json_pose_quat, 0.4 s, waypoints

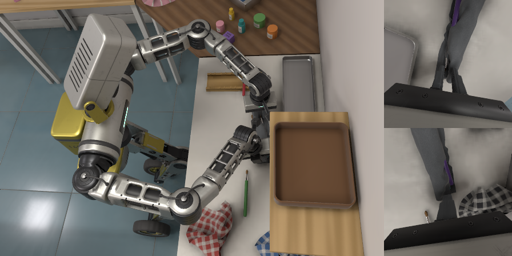R 554 -27 42, 28 5 -96, 96 9 28, 0. L 539 147 49, 0 0 -100, -99 -17 0, 18. Base. Camera 549 -502 1222, -20 44 -88, 98 10 -17
{"right": {"position": [0.554, -0.027, 0.042], "rotation": [0.087, 0.664, 0.734, 0.111], "gripper": 0.000}, "left": {"position": [0.539, 0.147, 0.049], "rotation": [0.001, -0.765, 0.644, 0.000], "gripper": 0.018}, "base": [0.000, 0.000, 0.000]}

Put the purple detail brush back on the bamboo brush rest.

{"right": {"position": [0.554, -0.027, 0.032], "gripper": 0.002}, "left": {"position": [0.539, 0.147, 0.050]}, "base": [0.000, 0.000, 0.001]}
